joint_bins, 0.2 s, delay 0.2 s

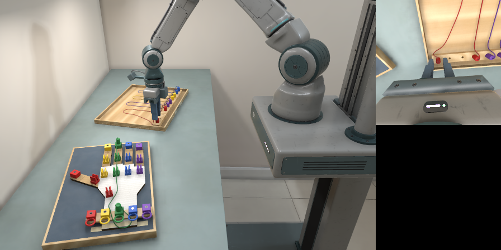R joints 40 45 26 109 -35 33 23, 515 -165 49, 0 -1 -100, -23 -97 1, 23. Torso joints 573. Base. Camera 389 839 569, 1 -87 -49, -100 0 -1

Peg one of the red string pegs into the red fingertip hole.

141 126 131 125 131 133 113 54 128 128 128 128
